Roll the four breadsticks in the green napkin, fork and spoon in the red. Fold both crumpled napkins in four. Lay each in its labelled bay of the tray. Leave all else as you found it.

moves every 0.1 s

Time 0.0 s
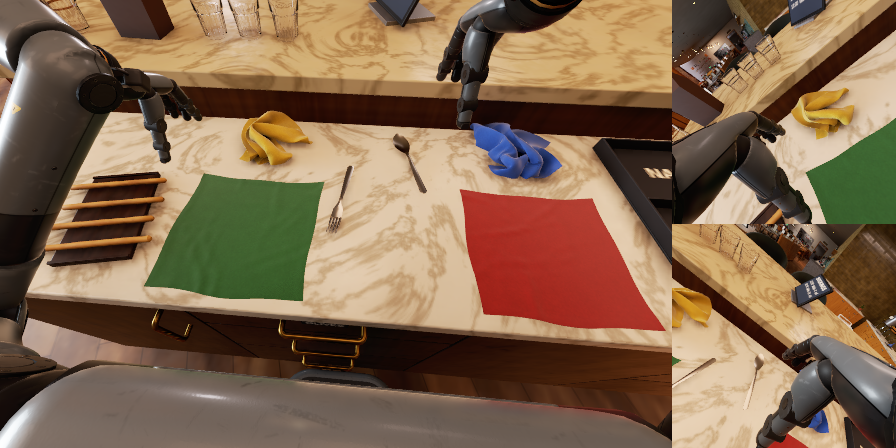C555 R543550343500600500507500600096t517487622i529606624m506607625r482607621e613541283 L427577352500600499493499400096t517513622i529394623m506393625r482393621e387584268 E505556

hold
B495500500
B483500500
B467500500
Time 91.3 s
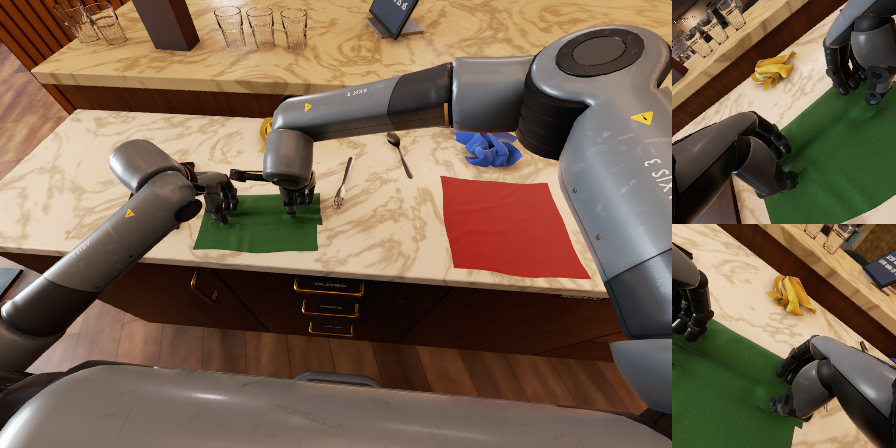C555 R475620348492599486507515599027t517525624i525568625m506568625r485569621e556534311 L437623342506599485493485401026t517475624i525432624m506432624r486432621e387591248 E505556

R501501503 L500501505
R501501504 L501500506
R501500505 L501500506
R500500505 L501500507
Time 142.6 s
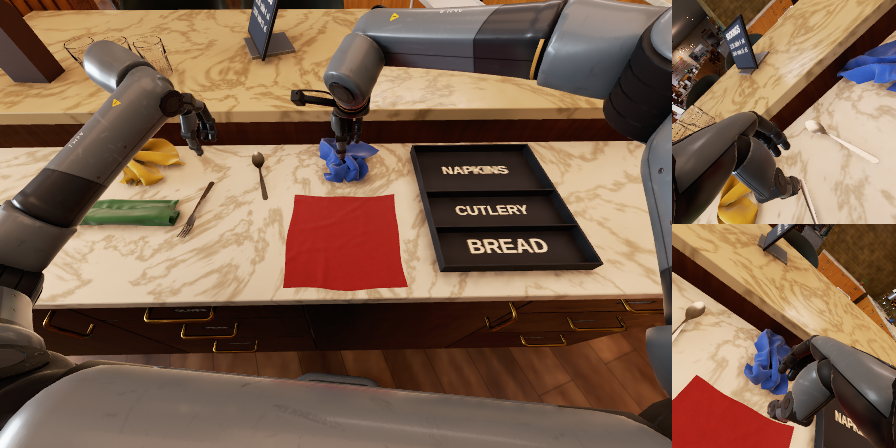C555 R503599375499599490507510599041t517518624i526575624m506575624r485575621e573526307 L421603378499600490493490401040t517482624i526425625m506425624r485425621e390579277 E505556

B502501529
B502501523
R501500500 L501500500 B501501516
R502500500 L502500500 B501501509
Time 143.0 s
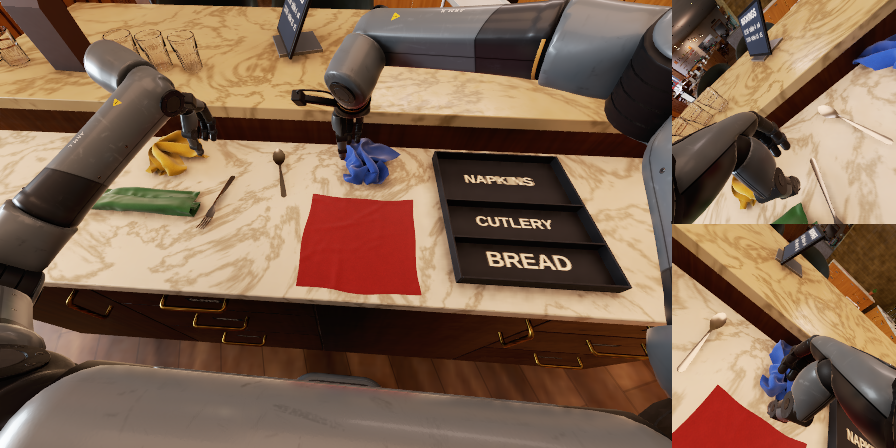C555 R503599375499599490507510599041t517518624i526575624m506575624r485575621e573526307 L421603378499600490493490401040t517482624i526425625m506425624r485425621e390579278 E505556

hold
hold
B500500500
R499500499500500501500
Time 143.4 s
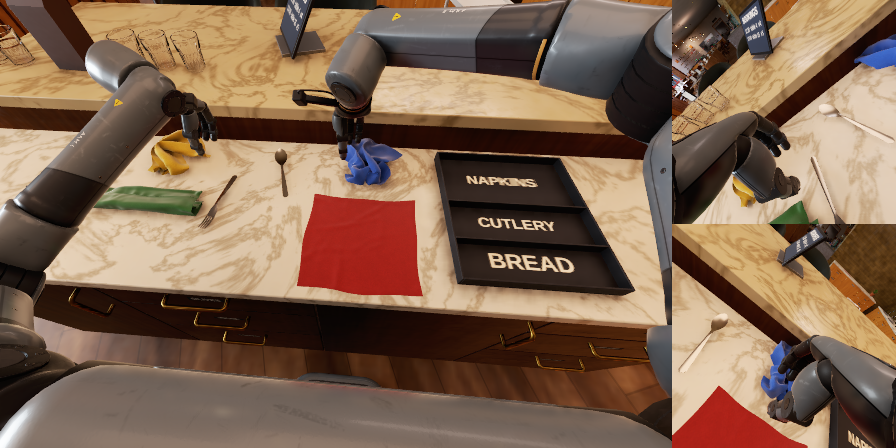C555 R503599375499599490507510599041t517518624i526575624m506575624r485575621e573526307 L421603378499600490493490401040t517482624i526425625m506425624r485425621e390579278 E505556

R494502497499501503500
R487506494498502507500
R480509491497502512500
R473511488495503517500
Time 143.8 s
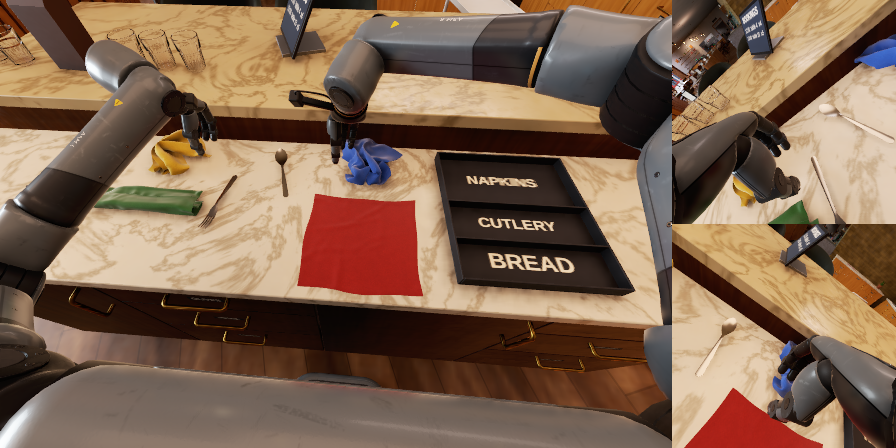C555 R499601374492599488508513599041t517518624i526575624m506575624r485575621e574529308 L421603378499600490493490401040t517482624i526425625m506425624r485425621e390579278 E505556

R467510485493506522500
R461509482491508527500
R457504481489510531500
R456498480487512534500
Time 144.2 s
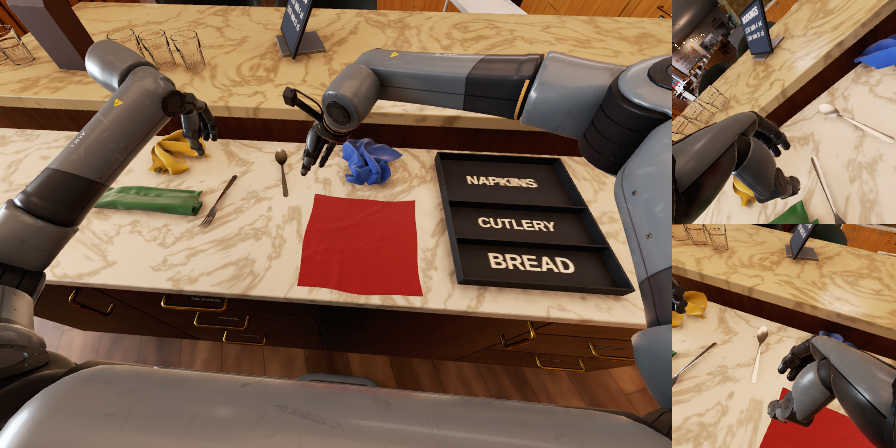C555 R480605365452585478510530595041t517518624i526575624m506575624r485575621e576539308 L421603378499600490493490401040t517482624i526425625m506425624r485425621e390579278 E505556

R457490482484515538500
R460482486481518541500
R467474492478521544500
R477467499475524546500e512547487
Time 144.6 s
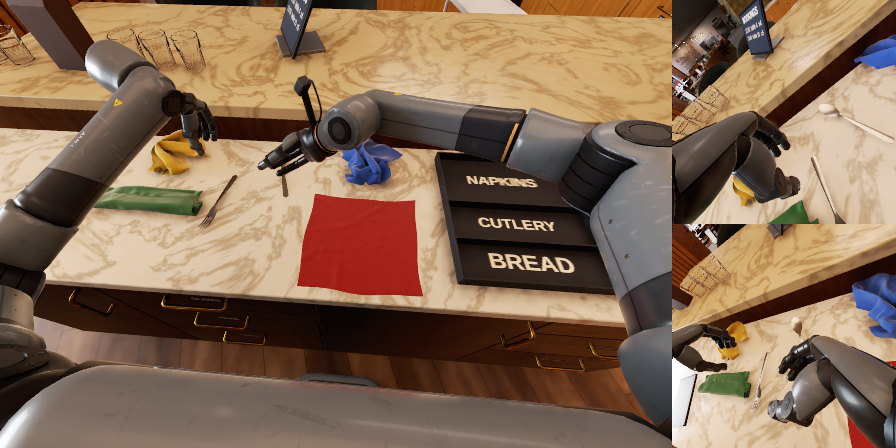C555 R463598360413544478507556582041t517518624i526575624m506575624r485575621e581555306 L421603378499600490493490401040t517482624i526425625m506425624r485425621e390579278 E505556

R492462509472526548500e512551482
R509461519470528550500e512551478
R529464529468530552500e511550473
R549468536466532554500e511549469
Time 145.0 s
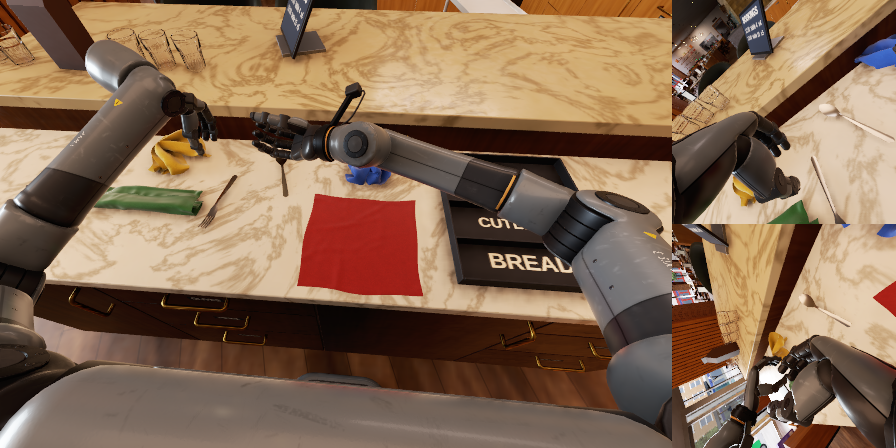C555 R464577368409464520477585548041t517518624i526575624m506575624r485575621e586575298 L421603378499600490493490401040t517482624i526425625m506425624r485425621e390579278 E505556

R570463538465533559500e513542466
R586454533466531563500e516531468
R597457526468530563500e517521471
R600471515469528562500e516517472
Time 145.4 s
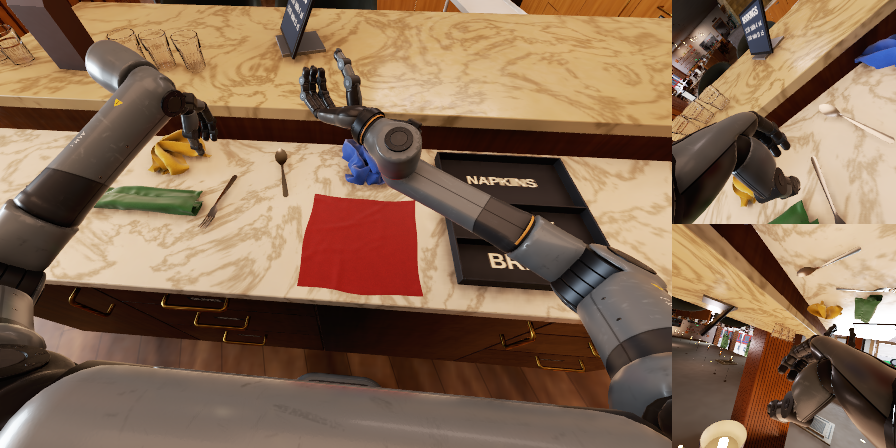C555 R502559385481438576425559530041t517518624i526575624m506575624r485575621e593587285 L421603378499600490493490401040t517482624i526425625m506425624r485425621e390579278 E505556

R598489506470527560500e516514473
R589504497470525557500e515509475
R573514489471522553500e514505479
R558522482472519550500e513502482
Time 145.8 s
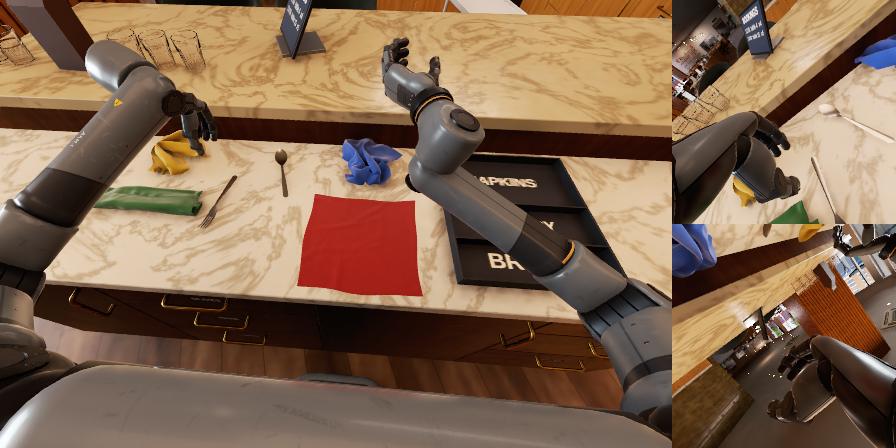C555 R541561385545492589411504545041t517518624i526575624m506575624r485575621e601591274 L421603378499600490493490401040t517482624i526425625m506425624r485425621e390579278 E505556

R546533478472519550500e510504482
R537543476472521550500e505507483
R529549475473523547500e502509484
R522548473474523542500e500509484
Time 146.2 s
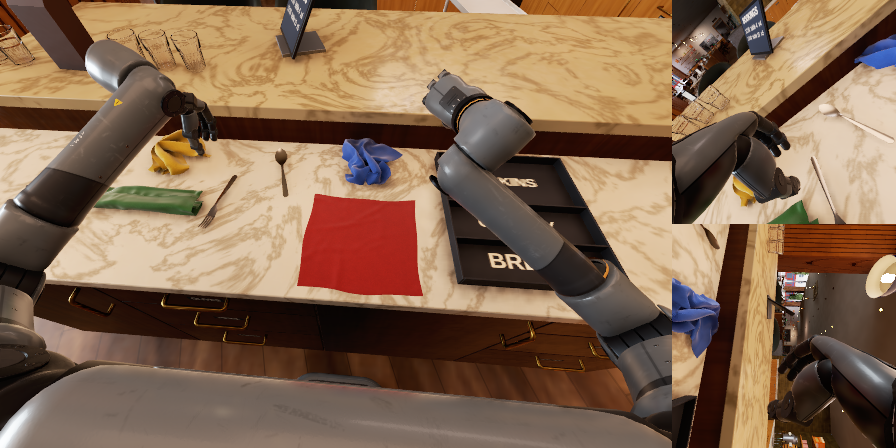C555 R559581375548562562439472574041t517518624i526575624m506575624r485575621e604593266 L421603378499600490493490401040t517482624i526425625m506425624r485425621e390579278 E505556

R516542471477523537500e499509485
R512536471479522531500e500508486
R509530472481520526500e500506488
R506524474483518522500e500505489
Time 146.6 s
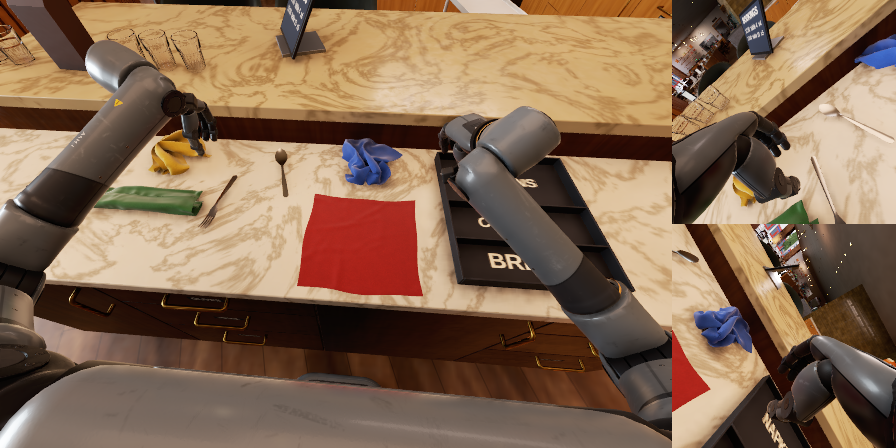C555 R564599361523594525480480596041t517518624i526575624m506575624r485575621e604597260 L421603378499600490493490401040t517482624i526425625m506425624r485425621e390579278 E505556

R504519476485516518500e500504491
R502515480488513514500e500504493
R501511485491510510500e500503494
R501507489493507507500e500502496
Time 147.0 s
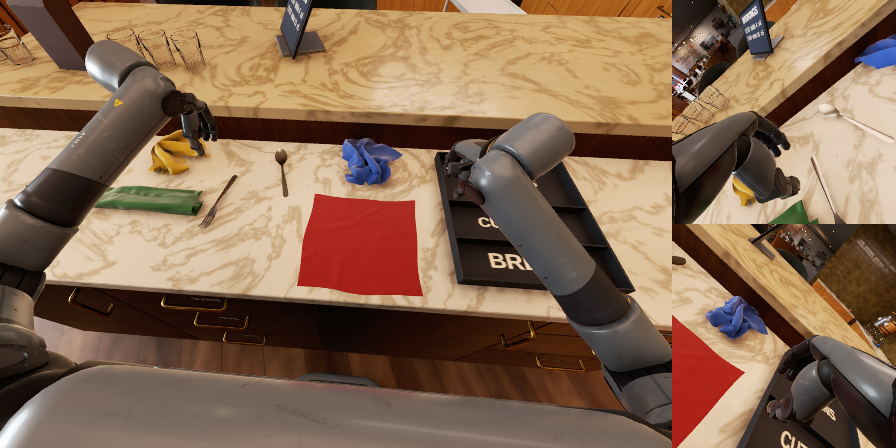C555 R564606352504600504502496600041t517518624i526575624m506575624r485575621e604599256 L421603378499600490493490401040t517482624i526425625m506425624r485425621e390579278 E505556

R501504493496504504500e500500498
R500502497498502502500
hold
hold
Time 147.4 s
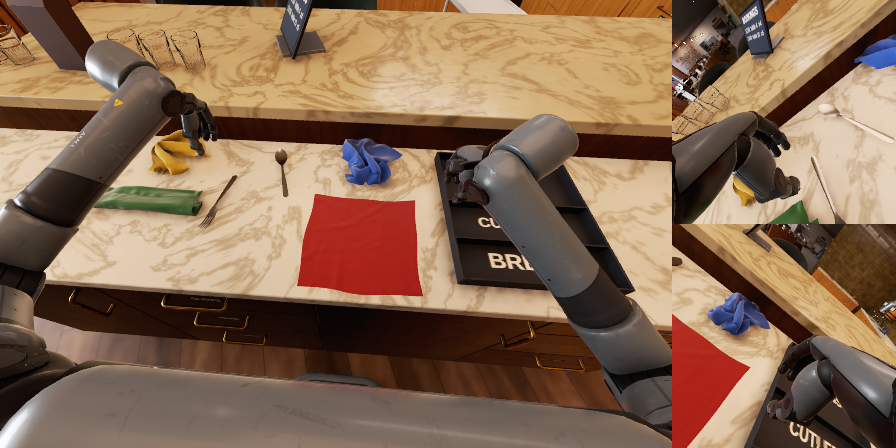C555 R564607350500600500506500600041t517518624i526575624m506575624r485575621e604599255 L421603378499600490493490401040t517482624i526425625m506425624r485425621e390579278 E505556

L503501501500503500500t500498500i500503500m500502500r500501500
L507503502501506500500t500494500i499506500m500505500r500505500
L511505503501510500500
L514507504501513499500t500499500i500502500m500501500r500504500
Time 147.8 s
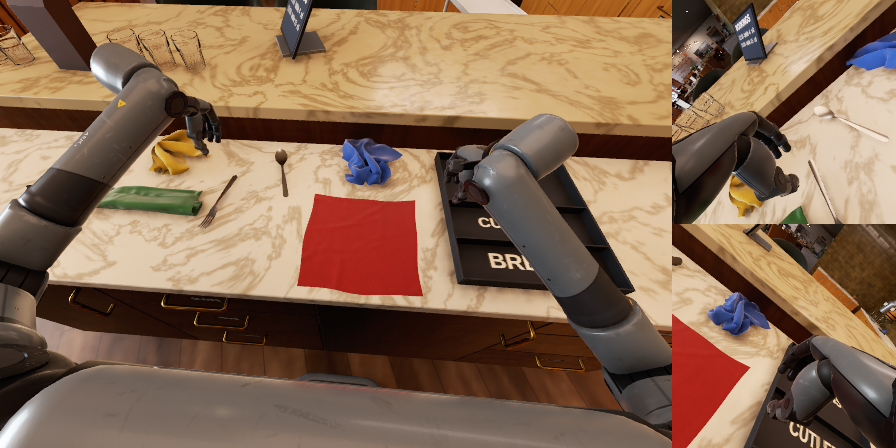C555 R564607350500600500506500600041t517518624i526575624m506575624r485575621e604599255 L424605379498600491485491402031t517477624i526430625m506429624r485429621e390580279 E505556

L515508506501515499500t501494499i500504499m500502500
L517509506502516499500t500499500i500501500
L517509506502516500500t500497500i500502500m500501500
L517510506501516500500t500501500i500499500m500501500
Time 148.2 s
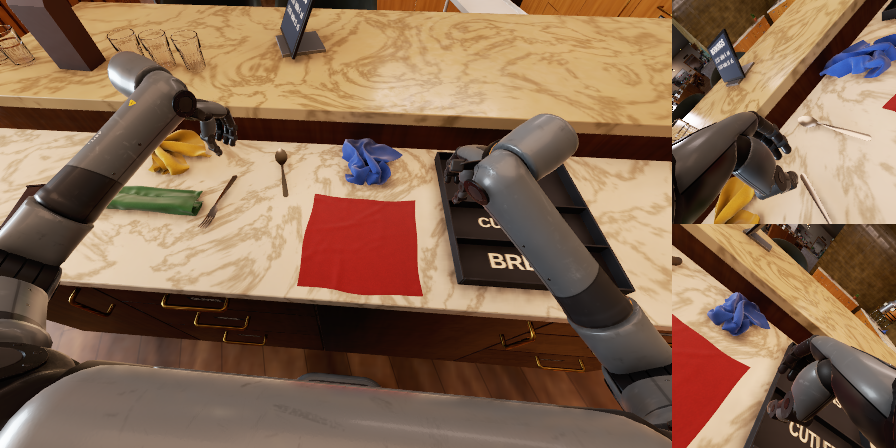C555 R564607350500600500506500600041t517518624i526575624m506575624r485575621e604599255 L431609382497600494462493408027t517475623i525432625m506431624r485431621e393581281 E505556

L517510506501516499500t500501500
L517512506501516499500
L517512506502516499500
L516512506501516499500
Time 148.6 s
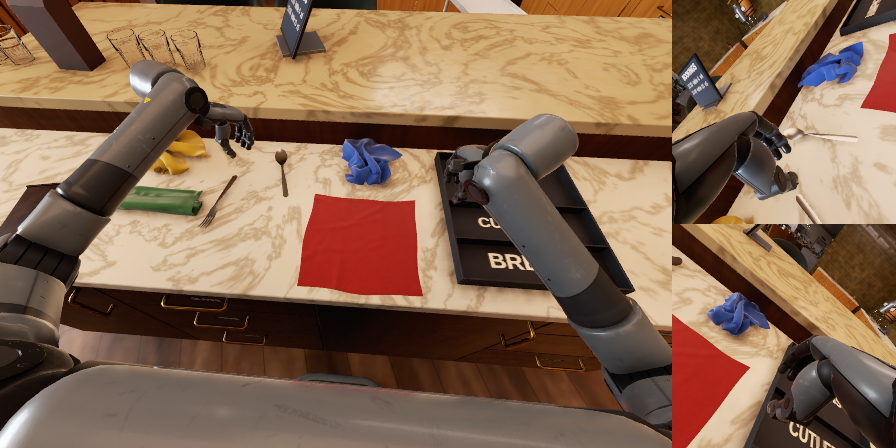C555 R564607350500600500506500600041t517518624i526575624m506575624r485575621e604599255 L438614385497600496441495420027t517475623i525431624m506431624r485431621e396582285 E505556

L516512506501517499500
L516513507501517499500
L516514507501516499500
L516514506501516499500
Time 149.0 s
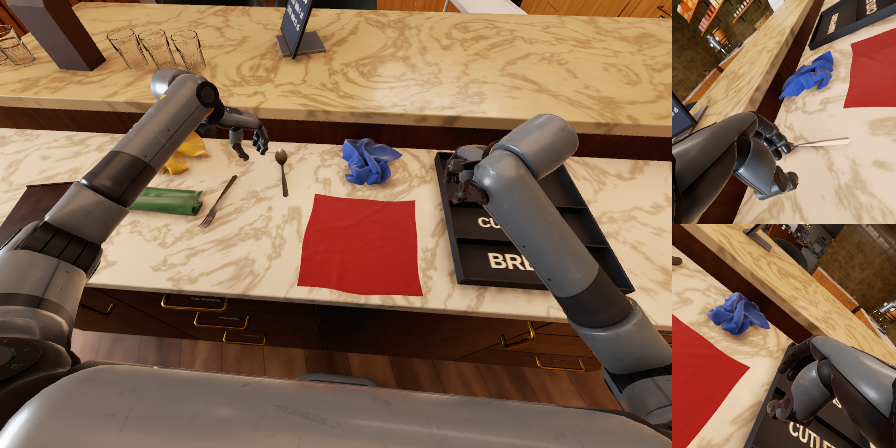C555 R564607350500600500506500600041t517518624i526575624m506575624r485575621e604599255 L445619388498600498423497437028t517475623i525431624m506431624r485431621e402582291 E505556

L516515506501516499500
L515515507501516499500
L515516507500516500500
L515517506500516500500
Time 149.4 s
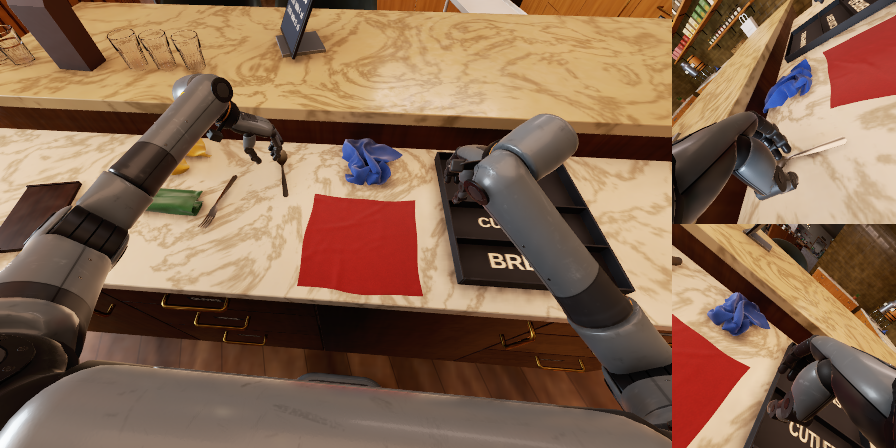C555 R564607350500600500506500600041t517518624i526575624m506575624r485575621e604599255 L451625391499600500411499455028t517475623i525431624m506431624r485431621e410581298 E505556

L514516506500515499500
L513515506500514499500
L510512505501510500500
L507508503501507500500
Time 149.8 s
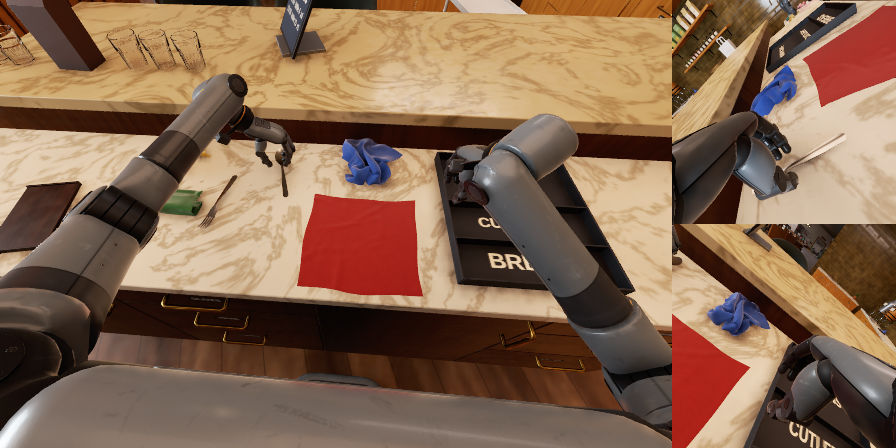C555 R564607350500600500506500600041t517518624i526575624m506575624r485575621e604599255 L458632393500600500403500477028t517475623i525431624m506431624r485431621e419579304 E505556

L503504501500504500500
hold
hold
hold
L500501500
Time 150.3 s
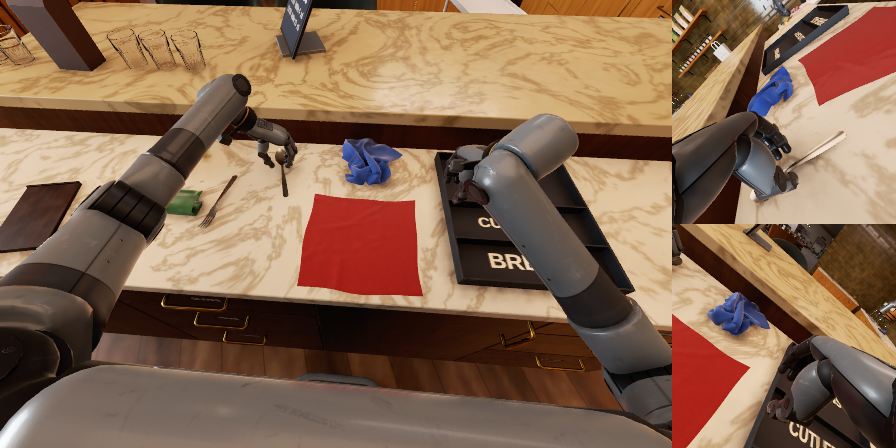C555 R564607350500600500506500600041t517518624i526575624m506575624r485575621e604599255 L458633394500600500402500480028t517475623i525431624m506431624r485431621e421578306 E505556

L500503500
L501505500
L501506500500501500500
L501507500
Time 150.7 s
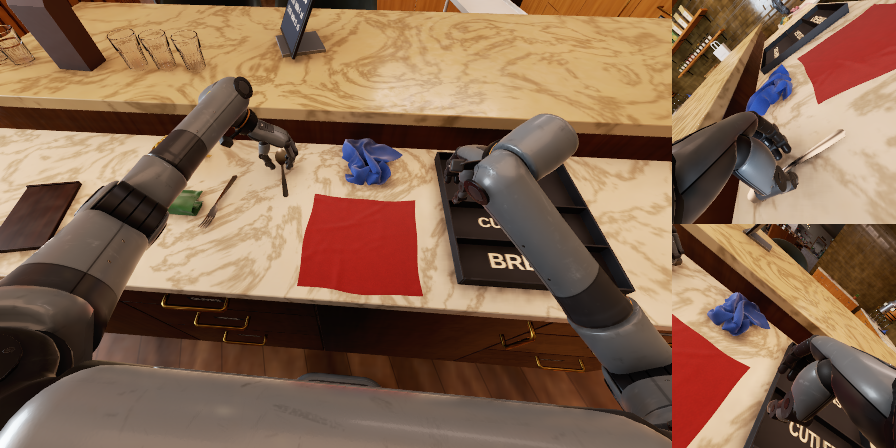C555 R564607350500600500506500600041t517518624i526575624m506575624r485575621e604599255 L459635394500600500402500480028t517475623i525431624m506431624r485431621e422579306 E505556

L501507499
L500507499500501500500
L500507500
L500505500
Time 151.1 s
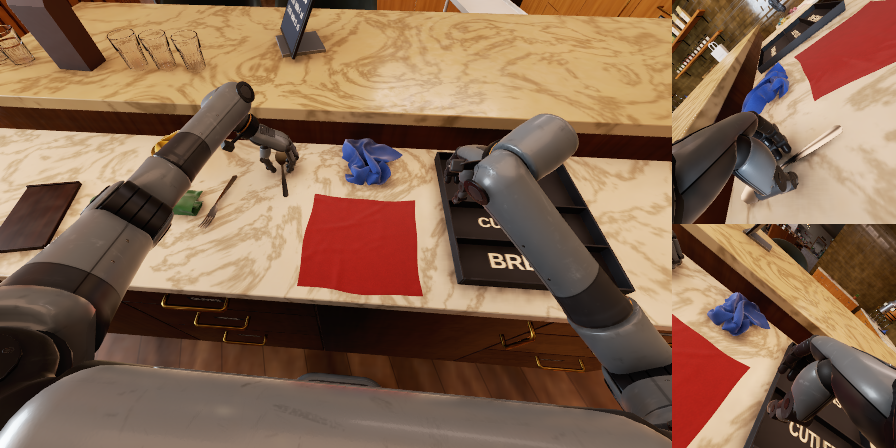C555 R564607350500600500506500600041t517518624i526575624m506575624r485575621e604599255 L459639394500600500402500482028t517475623i525431624m506431624r485431621e424579306 E505556

L501503500
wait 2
L500500500
hold
Lt500498500i500502500m500503500r500502500
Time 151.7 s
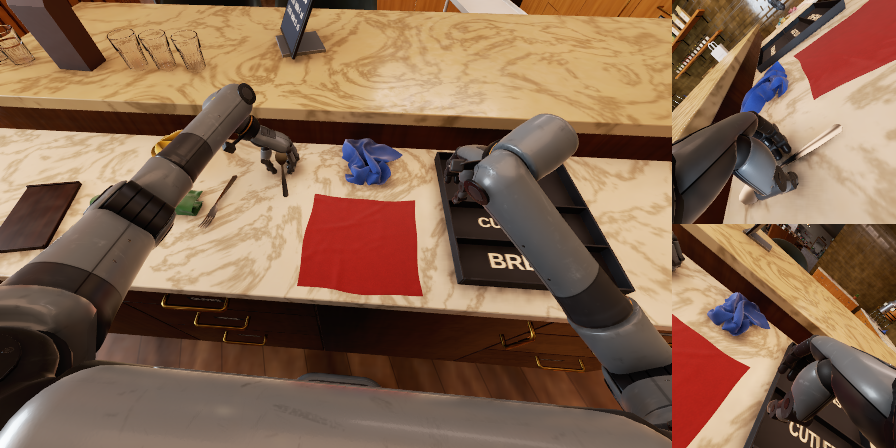C555 R564607350500600500506500600041t517518624i526575624m506575624r485575621e604599255 L459639394500600500402500482028t517476623i525431624m506431624r485431621e424579306 E505556

Lt500496500i500504500m500505500r500505500
Lm500505500
Lt500496500i500504500m500505500r500505500
Lt500497500i500504500m500505500r500505500
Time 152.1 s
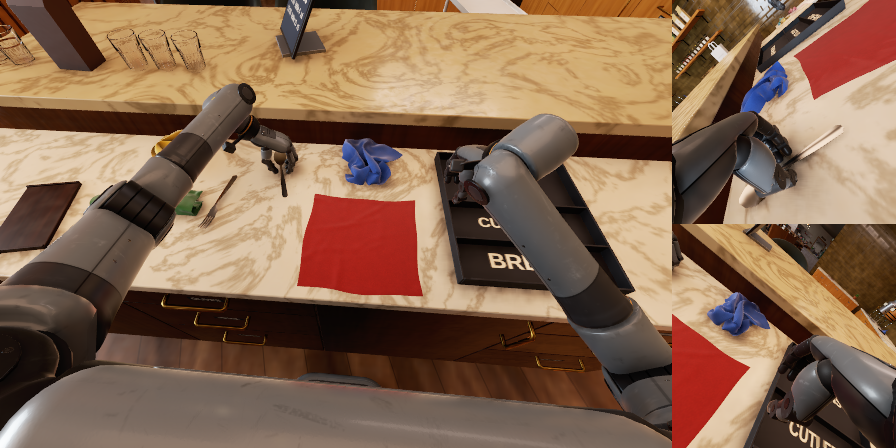C555 R564607350500600500506500600041t517518624i526575624m506575624r485575621e604599255 L459639394500600500402500482019t517472623i525436624m506437625r486436621e424579306 E505556

Lt500497500i500504500m500505500r500505500
Lt500501500i500504500m500500499r500505500
Li500504500m500499499r500505500
Li500505500r500505500
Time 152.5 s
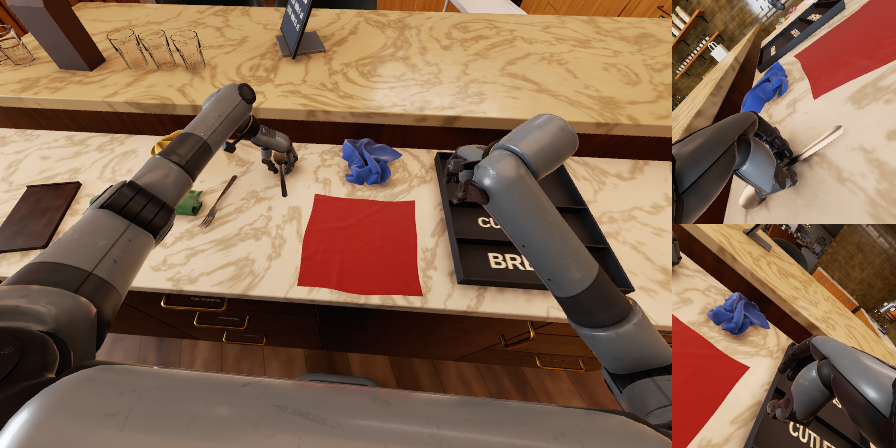C555 R564607350500600500506500600041t517518624i526575624m506575624r485575621e604599255 L459639394500600500402500482017t517472623i525440625m506437624r486442621e424579306 E505556

Lt500497500i500501500m500501500r500503500
Lt500491499i500502499m500503500r500501500
Lt501491498i500501499r500501500
Lt501491498i500503499m500503499
Lm500503499r500502499
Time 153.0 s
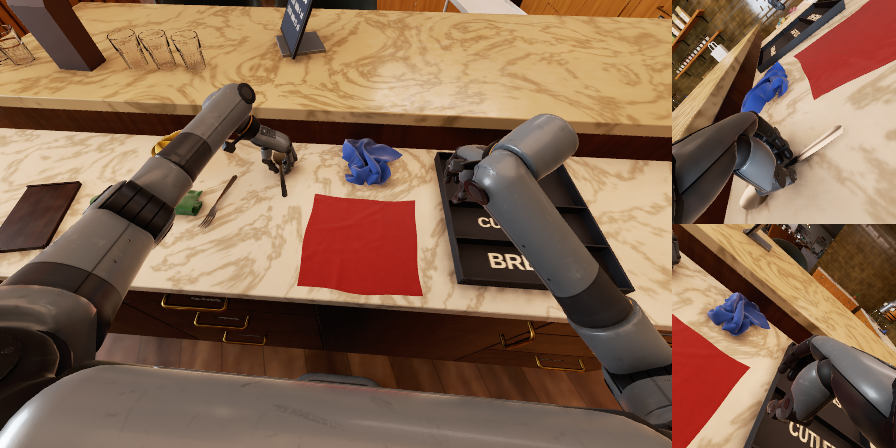C555 R564607350500600500506500600041t517518624i526575624m506575624r485575621e604599255 L459639394500600500402500482012t517469623i525442624m506439624r487443622e424579306 E505556

Lt500494499i500503499r500503499
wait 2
L500500500
L500499500
L500496500i500502500m500502500r500502499
